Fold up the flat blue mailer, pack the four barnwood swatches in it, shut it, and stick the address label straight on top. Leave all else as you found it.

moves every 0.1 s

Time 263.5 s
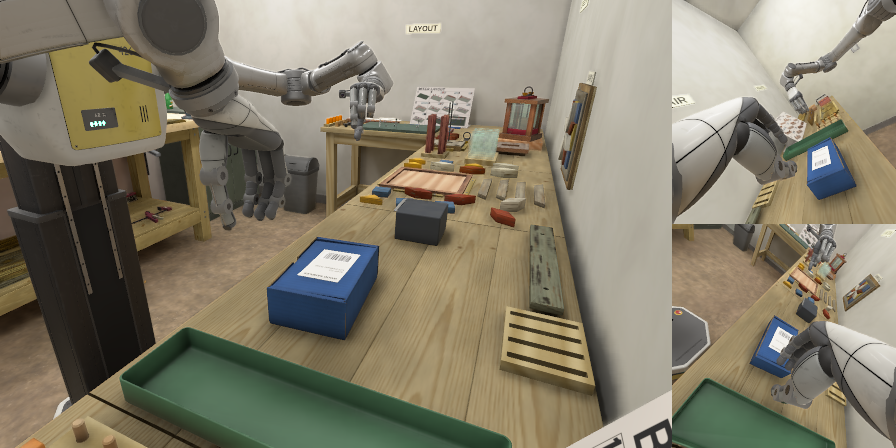C522 R469540361497600495545506589033t515526634i525575635m507576635r489575631e381505322 L511532476487579440516562577019t515474634i517425635m507453580r490456571e466516588

R475476454503501498500
R475476454503501497500
R479481463503501498500
R488490482
R497498496
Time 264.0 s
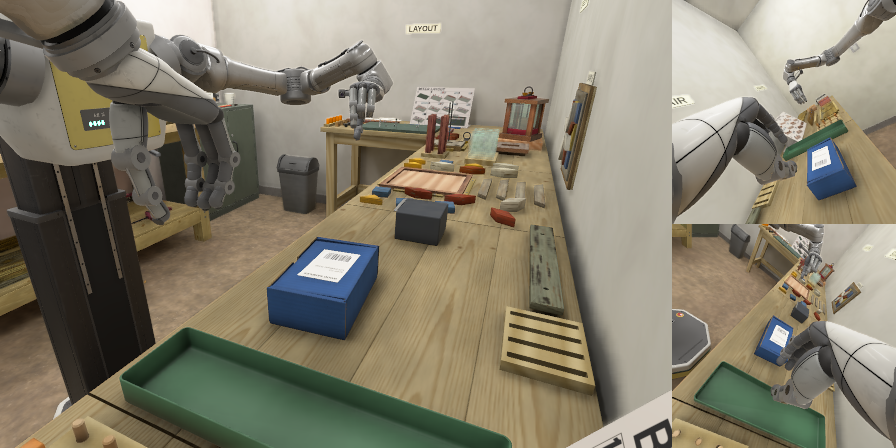C522 R460531344500600500546500589033t515526634i525575635m507575635r489575631e367499318 L511532476487579440516562577019t515474634i517425635m507453580r490456571e466515588

hold
hold
hold
hold
R498499499
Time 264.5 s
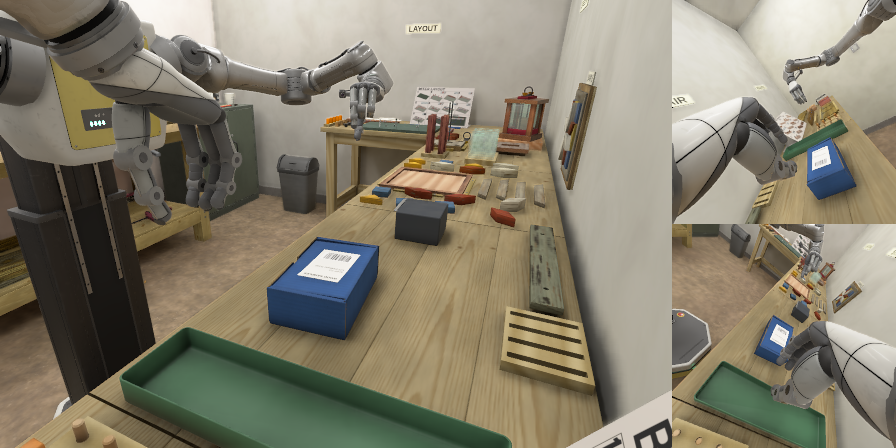C522 R460531344500600500546500589033t515526634i525575635m507575635r489575631e367499318 L511532476487579440516562577019t515474634i517425635m507453580r490456571e466515588

hold
hold
hold
hold
hold
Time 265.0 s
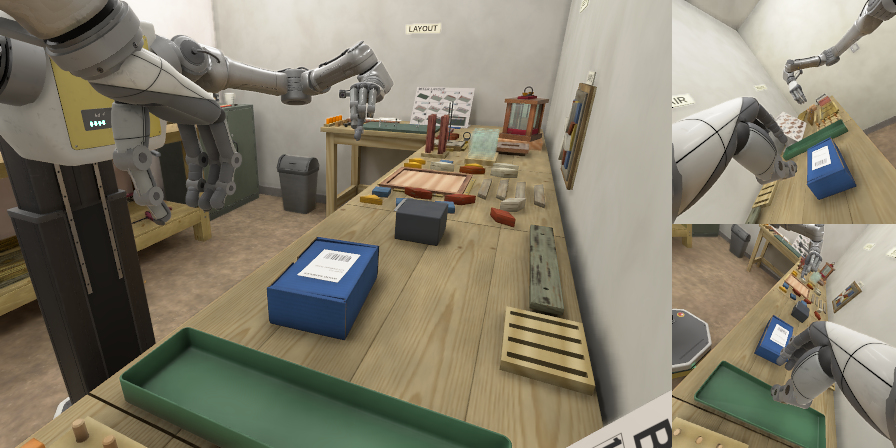C522 R460531344500600500546500589033t515526634i525575635m507575635r489575631e367499318 L511532476487579440516562577019t515474634i517425635m507453580r490456571e466515588

hold
hold
hold
hold
hold
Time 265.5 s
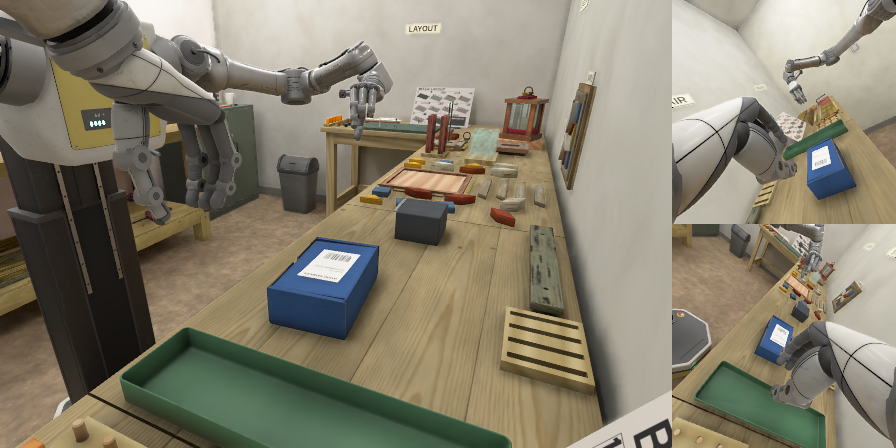C522 R460531344500600500546500589033t515526634i525575635m507575635r489575631e367499318 L511532476487579440516562577019t515474634i517425635m507453580r490456571e466515588

done
